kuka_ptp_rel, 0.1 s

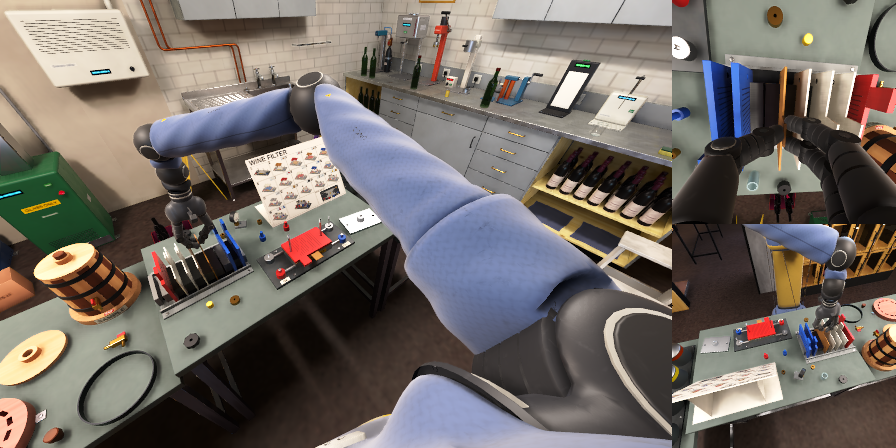R joints 97 9 -109 72 -70 15 56, 888 82 159, -1 10 -99, -15 98 10, 0, tips 0 -10 175, 15 9 177, -15 9 177. Torso joints 795. Base. Camera 132 -44 777, 64 -37 -67, -49 -87 0

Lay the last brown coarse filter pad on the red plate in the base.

PTP_REL {A1 0.44, A2 0.08, A3 0.28, A4 0.11, A5 -0.45, A6 0.29, A7 -0.01}
GRIP(0.3)
